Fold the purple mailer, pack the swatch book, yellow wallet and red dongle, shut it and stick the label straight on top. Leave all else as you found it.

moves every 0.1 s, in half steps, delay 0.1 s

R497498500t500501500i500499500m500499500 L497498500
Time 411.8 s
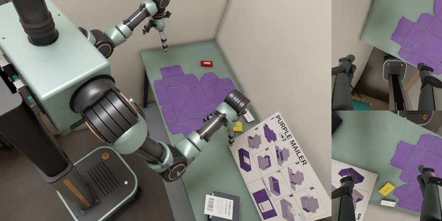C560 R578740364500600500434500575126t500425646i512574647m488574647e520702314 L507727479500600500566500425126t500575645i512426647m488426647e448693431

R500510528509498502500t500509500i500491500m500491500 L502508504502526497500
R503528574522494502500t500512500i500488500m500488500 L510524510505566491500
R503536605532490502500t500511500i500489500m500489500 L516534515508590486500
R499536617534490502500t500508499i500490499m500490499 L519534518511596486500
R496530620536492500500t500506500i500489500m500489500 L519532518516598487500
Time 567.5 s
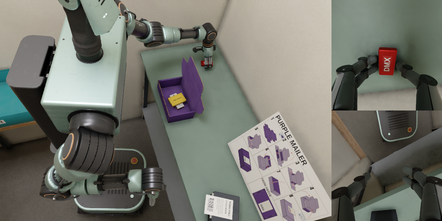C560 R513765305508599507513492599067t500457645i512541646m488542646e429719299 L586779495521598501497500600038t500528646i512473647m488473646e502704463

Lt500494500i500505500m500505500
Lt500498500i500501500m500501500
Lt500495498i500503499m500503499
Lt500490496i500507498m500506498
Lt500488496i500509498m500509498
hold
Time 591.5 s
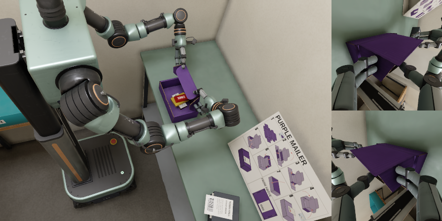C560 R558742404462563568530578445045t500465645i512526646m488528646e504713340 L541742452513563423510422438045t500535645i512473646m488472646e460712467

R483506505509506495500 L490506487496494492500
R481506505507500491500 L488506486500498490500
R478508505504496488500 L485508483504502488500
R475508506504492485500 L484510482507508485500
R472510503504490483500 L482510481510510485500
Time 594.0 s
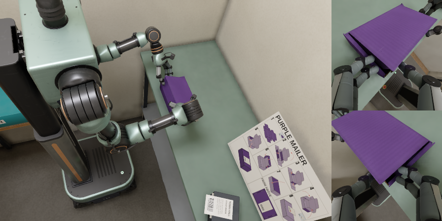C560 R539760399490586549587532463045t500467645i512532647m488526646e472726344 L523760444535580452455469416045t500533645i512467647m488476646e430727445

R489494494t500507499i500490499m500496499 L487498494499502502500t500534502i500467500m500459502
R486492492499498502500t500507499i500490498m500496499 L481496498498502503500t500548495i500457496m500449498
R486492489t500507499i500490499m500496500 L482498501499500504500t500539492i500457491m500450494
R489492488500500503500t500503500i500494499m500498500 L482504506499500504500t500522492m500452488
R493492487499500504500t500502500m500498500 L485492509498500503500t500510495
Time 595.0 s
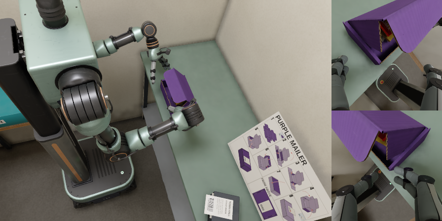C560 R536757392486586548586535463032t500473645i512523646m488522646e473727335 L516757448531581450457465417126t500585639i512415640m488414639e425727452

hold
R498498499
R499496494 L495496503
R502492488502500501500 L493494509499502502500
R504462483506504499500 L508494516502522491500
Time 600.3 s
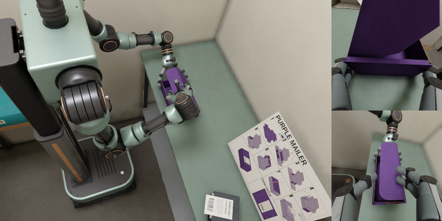C560 R534732409495564577590470531040t500470645i512528647m488527646e468727339 L535775451525557422405500469126t500577643i512423644m488427646e450718466

R498498499
Lt500483506
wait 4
R520500511497502510500
R537502521493502518500
R538506523493502518500
R532510518496502515500
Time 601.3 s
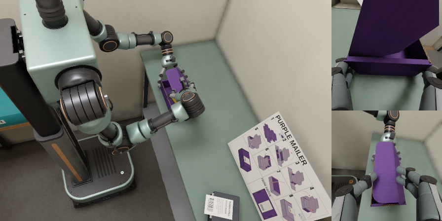C560 R539733412490565575592478531040t500470645i512528647m488527646e474726343 L535775451525557422405500469126t500578643i512424645m488428647e450718466

R520512511498502509500
R510514503498502503500 Li500512505m500513504
R503516500
R500516500500500500500
R494520498501500498500t500501500
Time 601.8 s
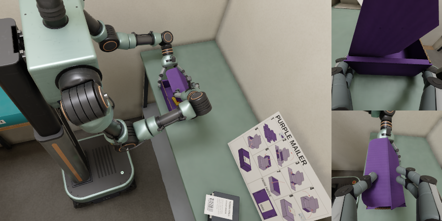C560 R543737414487566574594484530040t500470645i512528647m488527646e479724345 L535775451525557422405500469126t500578643i512423645m488427647e450718466

R491524495502500494500
R487530494503500490500
R487534494504500485500
R488538496504500485500
R492540497504500485500
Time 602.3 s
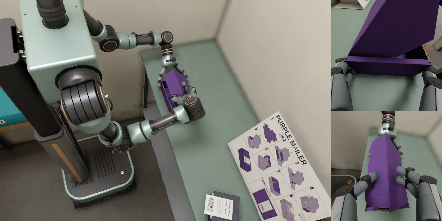C560 R540745414492565576592476530039t500471645i512528647m488527646e473726343 L535775451525557422405500469126t500578643i512423645m488427647e450718466

R494538498505500484500
R494534498507500482500
R492530497506500479500
R492526497507500478500
R493520499507502478500
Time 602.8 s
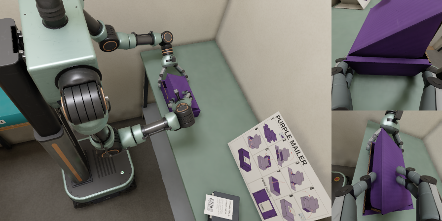C560 R539753413500562578588463529040t500470645i512528647m488527646e464727340 L535775451525557422405500469126t500578643i512423645m488427647e450718466

R493518499506502479500t500502500 Li500514505m500514505
R494516498505500481500
R494516498507500482500m500500501
R492514497506500487500t500502500
R492512497503500490500
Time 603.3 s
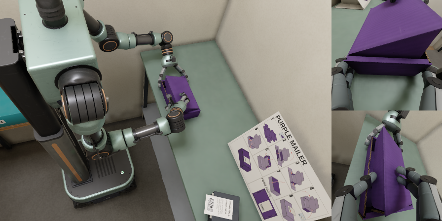C560 R537758413512556582579445526041t500471646i512528647m488529647e456728338 L535775451526557422405500469126t500578643i512423645m488427647e450718466

R491508498500500500500t500502500
R493504499498500509500
R494502498496500515500m500496499
R494502498493500518500
R493502499493500522500m500493499
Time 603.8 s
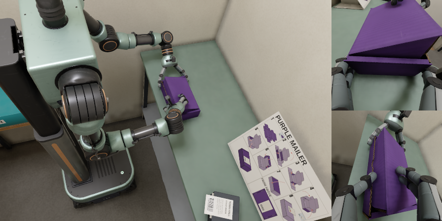C560 R535760412510557581582449526043t500470646i512528647m488533647e454728337 L535775451525557422405500469126t500578643i512424645m488427647e450718466

R493504499492500527500m500491499
R496504499492500527500
R496504499490498525500t500499500m500490498 Lt500484506i500513505m500516504
R496506499491498524500m500490498
R494508498494500521500m500489498
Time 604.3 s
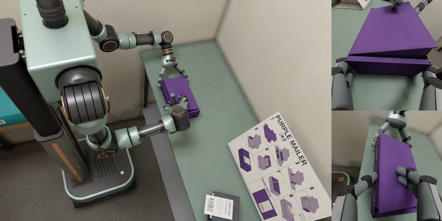C560 R535760412499563577590467529040t500472646i512528647m488532647e461728339 L535775451525557422405500469126t500578643i512424645m488427647e450718466

R494506498495500516500m500489498
R496506499496500515500 Li500512504m500513504
R498508499496500512500
R497510498497500510500
R494510498
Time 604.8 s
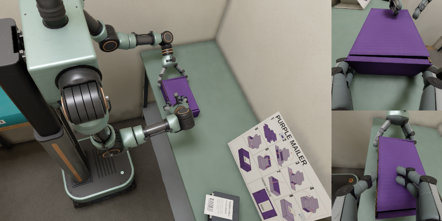C560 R534762412490566575593480530039t500471646i512528647m488527646e465727340 L535775451525557422405500469126t500579643i512425645m488428647e450718466

R494508498498500506500
Rm500494499
hold
hold
R497474498t500503500i500498500m500497500 Lt500491503i500505502m500507502
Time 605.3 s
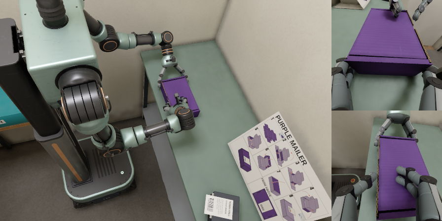C560 R534763412488566574594483530039t500471646i512528647m488526646e466727340 L535775451525557422405500469126t500579643i512425645m488428647e450718466

R497444498t500512497i500491498m500492498 Lt500499500i500500501m500500501
R503428492496504502500t500522492i500483495m500487496 Lt500501500i500499500m500499500
R511438480490510500500t500525490i500480494m500483495 L497498500t500503499i500498500m500498499
R527478453477524497500t500493503i500504502m500505502 L492498507t500503498i500498499m500497498
R543522424465538495500 L486496514t500505496i500494496m500492495
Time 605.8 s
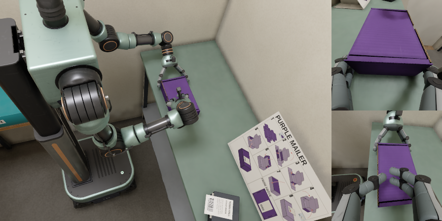C560 R536750408492570571595484526000t500494638i512511642m488511642e467727341 L535775451525557422405500469126t500582642i512420644m488425646e450718466

R550542405462548493500 L482486526501502498500t500506496i500492495m500490494
R554540394460550489500 L477478535507506498500t500504497i500494496
R552532390463548486500 L461482533522516492500t500502499i500498498
R549526383464548481500t500499500 L448488527535528485500
R541524374463548479500 L437488524546536481500t500499500
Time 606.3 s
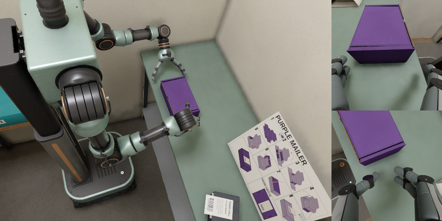C560 R551761381524589539597479489030t500476646i512523647m488523646e465727330 L527772459521565427403507478126t500587638i512414639m488415640e445719469

R535522367463548476500 L431486522551538481500t500499501
R527520358462546474500 L425486520551538481500
R518516353463542473500 L424486516549540483500
R508510355462536470500 L418490506544540484500
R501506355461532469500 L410492497541544484500
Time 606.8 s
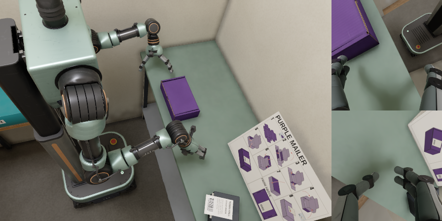C560 R559766343551586494579450464031t500475646i512523647m488523646e458726316 L508769465514589456405525521126t500587639i512415639m488415640e428725465

R491500360462524467500 L403496487540548486500
R485496365462516467500 L397498479536550487500
R482490378462508467500 L390496474533554491500
R481482393463500466500 L382492475532558492500
R480476415468490469500 L382480478529556495500
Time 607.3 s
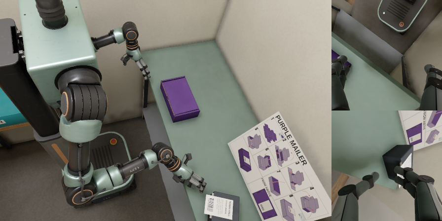C560 R557764307570559459554419475031t500475646i512523647m488523646e447718297 L481769462512598483430521568126t500587639i512415639m488415640e402726451

R481476437472484475500 L389472486527552498500
R489486466484488485500 L431480494517532501500
R496494489 L476494498507512501500
R502498501498500499500
hold
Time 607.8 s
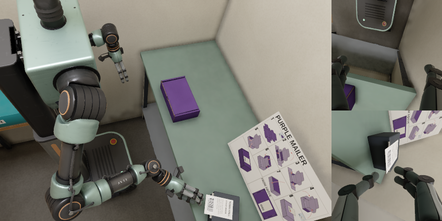C560 R554760295581541458542409493031t500475646i512523647m488523646e442708284 L462764459510599496454509589126t500587639i512415639m488415640e382719438

R500500503
hold
hold
hold
R499498502 L499500502
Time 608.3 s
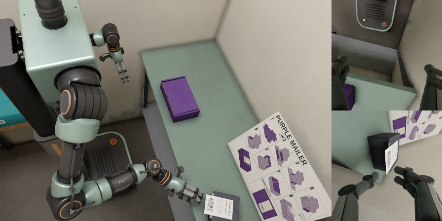C560 R554760296581540458541409493031t500475646i512523647m488523646e442708285 L462765459510599496454509588126t500587639i512415639m488415640e382719437

hold
hold
hold
R518506499500498500500
R538512500
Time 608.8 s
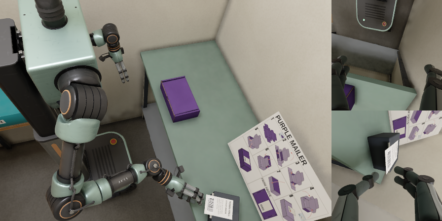C560 R555760296581540458542409493031t500475646i512523647m488523646e442708285 L462765459510599496454509588126t500587639i512415639m488415640e382719438

R545514498500498500500 L500500500
R538512497
R529508495
R524504496
R514500496
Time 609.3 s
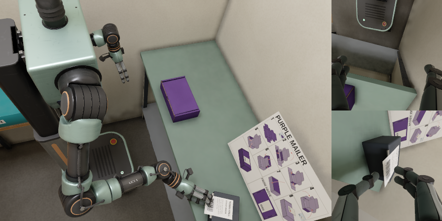C560 R564764295582540459542409494031t500475646i512523647m488523646e449712288 L462765459510599496454509588126t500587639i512415639m488415640e382719437

hold
hold
R499498502
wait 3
R500500503
hold
hold
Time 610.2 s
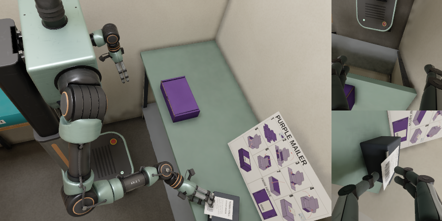C560 R566764295582540459542409494031t500475646i512523647m488523646e450713288 L462765459510599496454509588126t500587639i512415639m488415640e382719437

hold
Rt500506500i500495500m500496500
hold
Ri500495500m500496500
Rt500506500i500495500m500496500
Rt500505500i500495500m500496500
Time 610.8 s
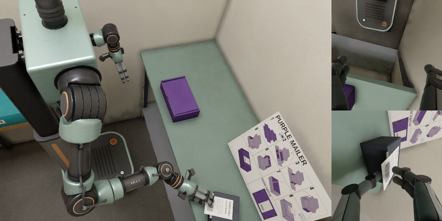C560 R566764295582540459542409494021t500481646i512519647m488519646e450713289 L462765459510599496454509588126t500587639i512415639m488415640e382719437

Rt500505500i500495500m500496500
Rt500505500i500495500m500496500
Rt500505500i500495500m500496500
Rt500505500i500495500m500496500
Rt500505500i500494500m500496500
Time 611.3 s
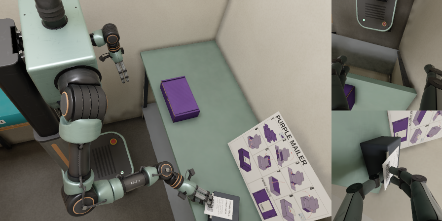C560 R566764295582540459542409494006t500489646i512511647m488514646e450713289 L462765459510599496454509588126t500587639i512415639m488415640e382719437

Rt500505500i500494500m500496500
Ri500499500m500496501
Rt500500499m500496500
R500498500m500495500
Rt500504498i500495498m500499499
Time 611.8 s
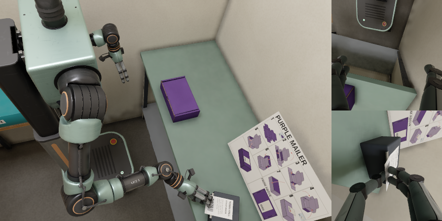C560 R566764295582540459542409494000t500492646i512510648m488508647e450713289 L462765459510599495454509588126t500587639i512415639m488415640e382719437

Rt500508497i500493497m500497498
Rt500511496i500491497m500495497
Rm500494497
hold
Ri500490496
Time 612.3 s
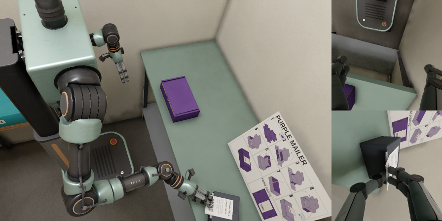C560 R566764295582540459541409494000t500494645i512509647m488508646e450713289 L462765459510599496454509588126t500587639i512415639m488415640e382719437

hold
hold
R497490500 L455512482498494512500
R496478502 L419522466497490520500
R493466502 L439514474496494515500
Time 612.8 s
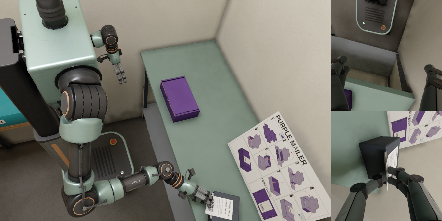C560 R567763295582540459542409494000t500494645i512508647m488508646e450713288 L456767457504600495451507587126t500587639i512415639m488415640e380718435

R492456501 L475504490498498506500
R493440499
R497426500498500499500
R495416503
R491418505500500500500
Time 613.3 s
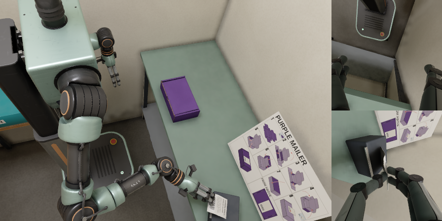C560 R565750294582540459541409494000t500495645i512508647m488508646e453704278 L450768454500600494449506586126t500587639i512415639m488415640e376715431

R492446507
hold
hold
hold
hold
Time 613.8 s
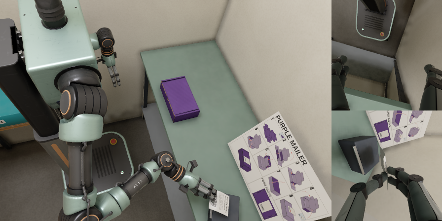C560 R564739295582540459542409494000t500495645i512508647m488508646e458694269 L451768454500600494449505586126t500587639i512415639m488415640e376715431

hold
L500498503
hold
hold
hold
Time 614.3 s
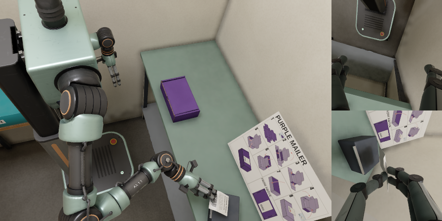C560 R564739295582540459541409494000t500495645i512508647m488508646e458695269 L451768455500600494449505586126t500587639i512415639m488415640e377715431

B500500502
R497498500 B499501509
Rt500507497m500493497 B497502520
B495503531
B494503540
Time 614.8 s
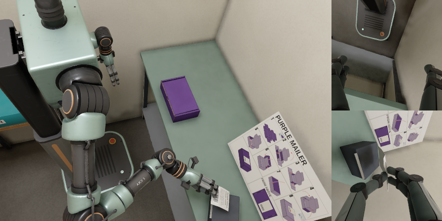C560 R567739301584540463542409496000t500495645i512508647m488508646e461694270 L447768456500600494446505584126t500587639i512414639m488415640e375715430

B492504550
B491505558
B490505563
B489505570
B489506575
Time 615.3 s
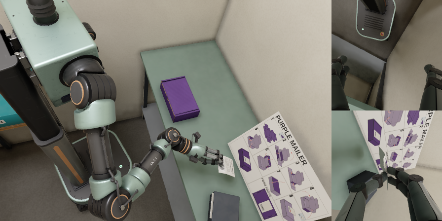C560 R575739333589540480542409504000t500495645i512508647m488508646e477694281 L427768460501600494430505571126t500587639i512415639m488415640e362715421

B489506578
B488506579
B487507582
B487507581
B488506577
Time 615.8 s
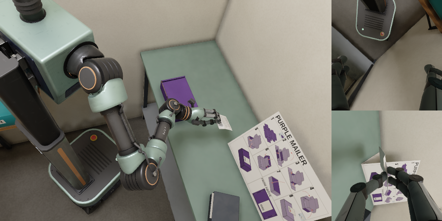C560 R576739381591540508539409516000t500495645i512508647m488508646e497695301 L397768459503600494412505547126t500587639i512415639m488415640e347715402

B489505573
B490505567
B491505562
B492505554
B493504546
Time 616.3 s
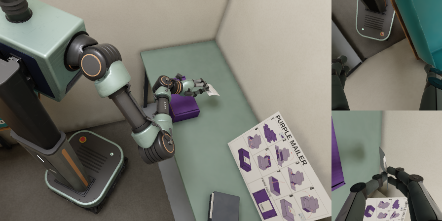C560 R566739421586540530533409526000t500495645i512508647m488508646e510695325 L372768450505600496403505523126t500587639i512415639m488415640e338715382

B494503536
B496502525
B498501515
hold
hold
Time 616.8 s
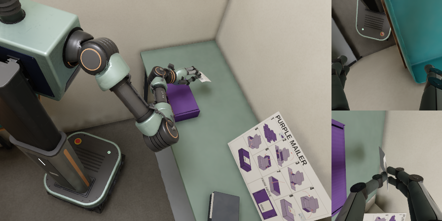C560 R558739436583540539530409529000t500495645i512508647m488508646e513695336 L363768445505600496401506513126t500587639i512415639m488415640e336715373

hold
hold
hold
R475504480501514498500 L511486544509506495500
R454512461501528498500 L520476580520510491500
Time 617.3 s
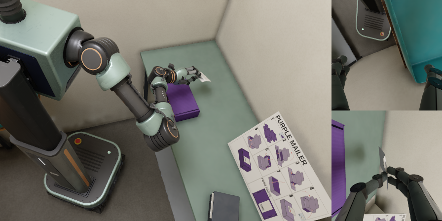C560 R558739435583540538530409529000t500495645i512508647m488508646e514694336 L364768446505600496401506514126t500587639i512415639m488415640e336715372

R441514455500536500500 L514482562
R437510457499538502500
R431508452499540504500 L499500502501500498500
R432506456498536506500
R456504472496522505500 L498498499
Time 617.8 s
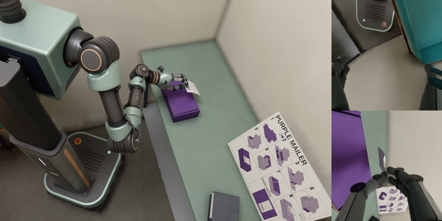C560 R542743422590542508540410517000t500495645i512508647m488508646e481715338 L367765457510599505402508518126t500587639i512415639m488415640e335719380

R485500490499508502500
R501500498
hold
hold
hold
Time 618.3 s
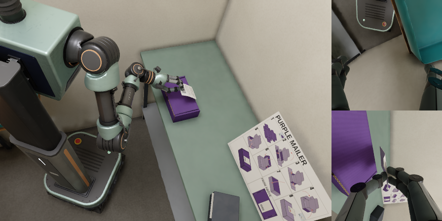C560 R538743420590543502543411515000t500495645i512508647m488508646e470719341 L367764457510599505402508518126t500587639i512414639m488415640e334719380

R498514503
R496530505
R492538504
R487538500
R481538495
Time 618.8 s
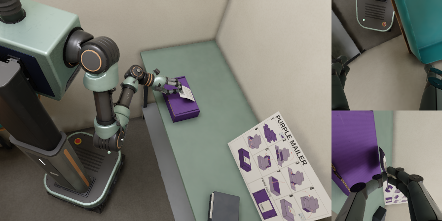C560 R538748421590543502542411515000t500495645i512508647m488508646e467720342 L367764457510599505402508518126t500587639i512415639m488415640e334719380

R481538492
R482536493
R484534495
R488528496
R491524495t500506498i500491496m500492497
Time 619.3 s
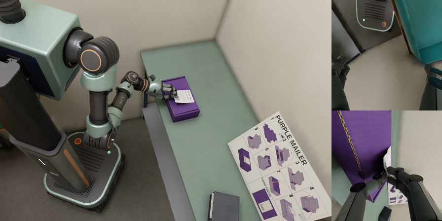C560 R533760419590543502543411515000t500495645i512508647m488508646e458720343 L367764457510599505402509518126t500587639i512414639m488415640e334719380

R494514498
hold
hold
hold
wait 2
R501498498
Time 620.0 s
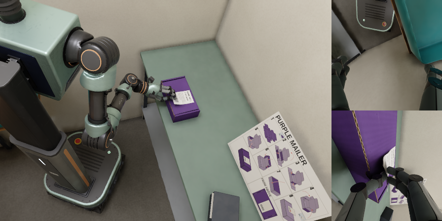C560 R532762419590543502543411515000t500494646i512507647m488507646e456720344 L367764457510599505402509518126t500587639i512414639m488415640e334719380

hold
hold
hold
R504492501497500508500t500504498i500496498m500497498
R507484501493500515500t500501500i500499500m500499500
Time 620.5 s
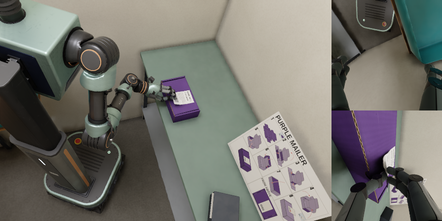C560 R532762419590543502543411515000t500494646i512507647m488507646e457720343 L367765457510599505402509518126t500587639i512415639m488415640e334719380

R509484502494500521500t500498500i500502500m500501500
R506490502494500521500t500497500i500503500m500503500
R506492502494500521500t500496500i500504500m500504500
R506494502494500521500t500490500i500508500m500508500
R506494502492500519500t500480499i500515499m500516500
